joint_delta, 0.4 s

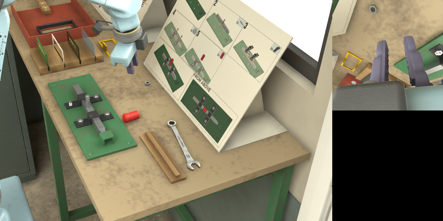R joints -53 25 -31 99 4 56 42, 519 263 1010, 19 11 -97, -66 -72 -22, 20. Torso joints 459. Camera 111 -741 1667, 36 72 -60, 90 -43 2

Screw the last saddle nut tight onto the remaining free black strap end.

R594628584314405698250500
